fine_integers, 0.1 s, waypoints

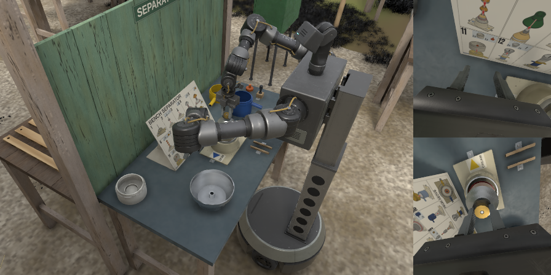R 401 88 219, 0 0 -100, -100 8 0, 31. L 483 319 93, 34 1 -94, 2 -100 0, 54. Base. Camera -134 1179 1194, 37 -62 -69, -86 -52 0
40111,8839,21867,21330,-23063,2,3102,48331,31909,9328,-30906,-232,-5446,5418,0,0,0

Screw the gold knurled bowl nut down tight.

40089,8825,21900,21234,-23150,-8,4303,48360,31894,9318,-30893,-33,-5460,5418,0,-1,-11
